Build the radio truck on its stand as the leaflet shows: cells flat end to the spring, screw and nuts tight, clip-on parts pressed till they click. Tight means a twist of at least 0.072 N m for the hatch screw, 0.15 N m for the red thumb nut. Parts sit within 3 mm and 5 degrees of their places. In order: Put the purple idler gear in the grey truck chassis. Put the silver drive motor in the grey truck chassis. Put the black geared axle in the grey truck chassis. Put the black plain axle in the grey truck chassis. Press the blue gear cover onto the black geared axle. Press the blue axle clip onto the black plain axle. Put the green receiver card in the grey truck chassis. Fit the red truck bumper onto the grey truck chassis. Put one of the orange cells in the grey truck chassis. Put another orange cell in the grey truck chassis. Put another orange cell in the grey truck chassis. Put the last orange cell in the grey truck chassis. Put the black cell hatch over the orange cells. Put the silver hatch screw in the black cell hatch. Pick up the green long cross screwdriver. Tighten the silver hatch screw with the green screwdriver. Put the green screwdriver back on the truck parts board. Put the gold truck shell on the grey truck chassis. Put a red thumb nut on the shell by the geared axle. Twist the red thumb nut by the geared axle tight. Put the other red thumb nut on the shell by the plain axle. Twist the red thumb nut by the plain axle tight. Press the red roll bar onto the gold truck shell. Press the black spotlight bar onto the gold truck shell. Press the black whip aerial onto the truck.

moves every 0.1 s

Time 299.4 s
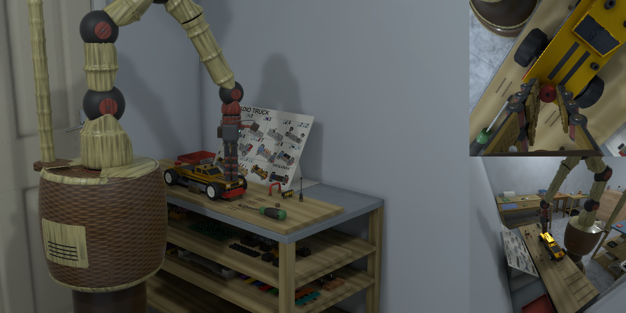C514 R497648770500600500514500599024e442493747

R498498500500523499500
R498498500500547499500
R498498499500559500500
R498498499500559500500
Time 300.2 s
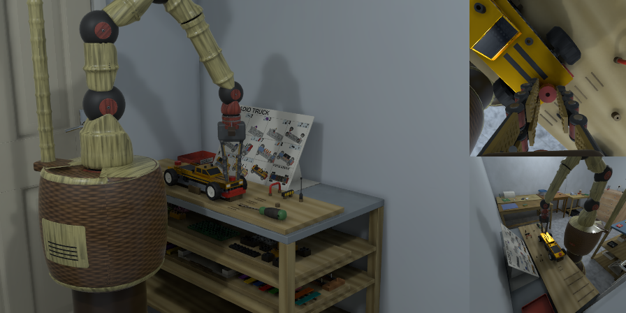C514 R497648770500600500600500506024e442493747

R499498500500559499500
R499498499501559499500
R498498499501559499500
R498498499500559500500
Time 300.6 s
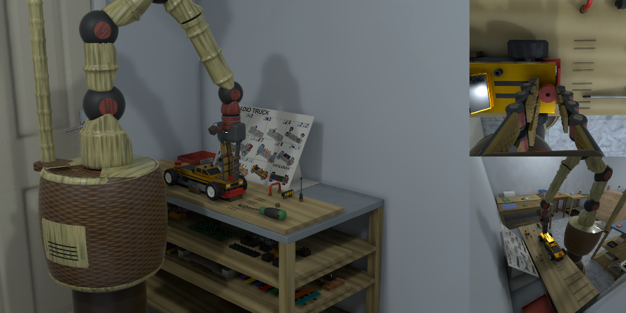C514 R497649770500600500563500422024e442493747

R499498500500559500500
R498498500500559500500
R498498500500559499500
R498498500500559499500
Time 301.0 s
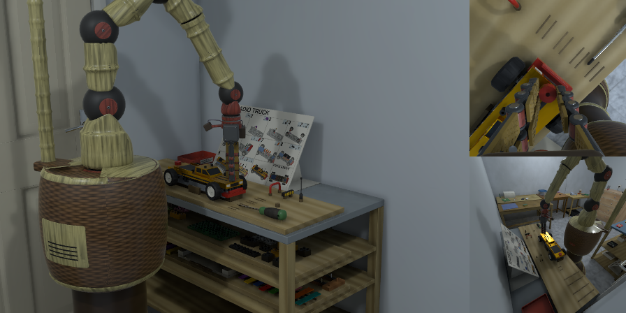C514 R497649770500600500484500401024e442493747

R499498500500559500500
R499498500500559500500
R499498500500559500500
R498498500500559499500
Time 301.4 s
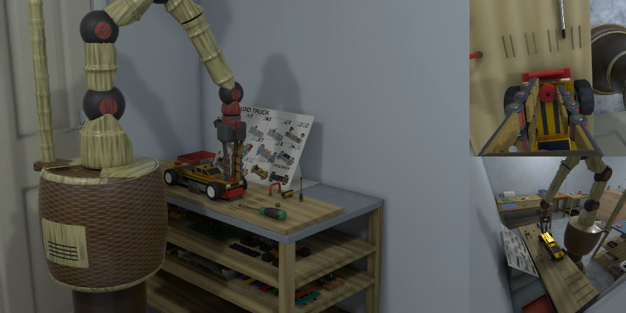C514 R497649770500600500422500438024e442493747

R498498500500560499500
R498498500500560500500
R499498500500559500500
R499498500500559499510
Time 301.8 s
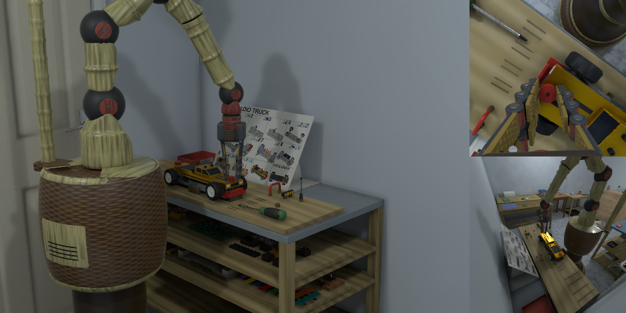C514 R497649770500600500402500518024e442493747

R499498500500559499508
R498498499500555500500
R498498499500535500500
R498498500500514500500
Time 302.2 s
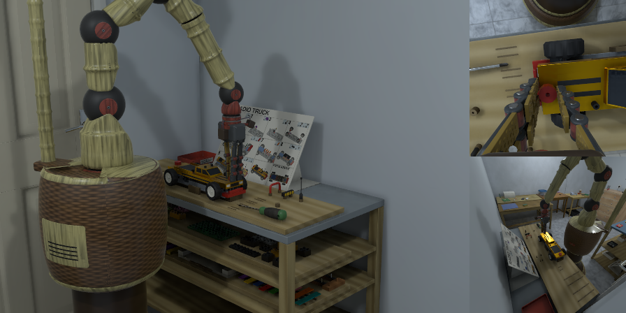C514 R497649770500600500438500578026e442493747

R499498500
hold
hold
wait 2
R498499499500477499500
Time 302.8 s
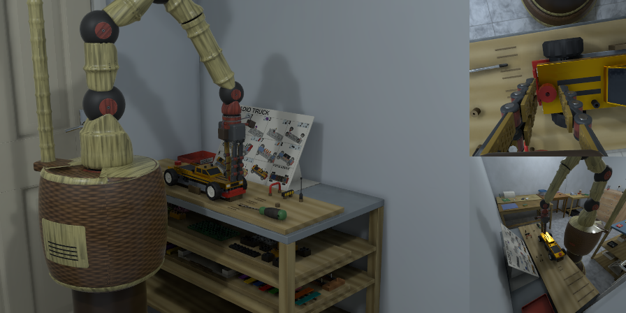C514 R497649770500600500439500579032e443493747

R498499500500453500500
R498498500500442500500
R499498500500441500500
R499498499500441500500
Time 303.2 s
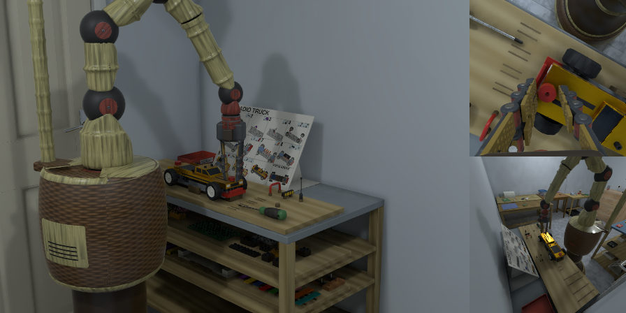C514 R497649770500600500402500518032e442493747

R499499499500441501500
R499499499500441501500
R499499499500441500500
R499498500500441500500
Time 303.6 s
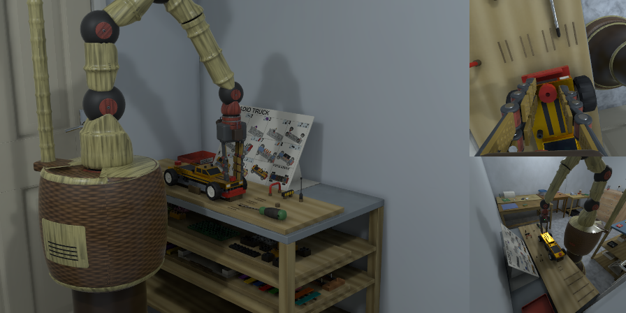C514 R497649770500600500415500447032e443493747

R498498500500441500500
R499498500500441500500
R499498499500441501500
R499498499500441501500
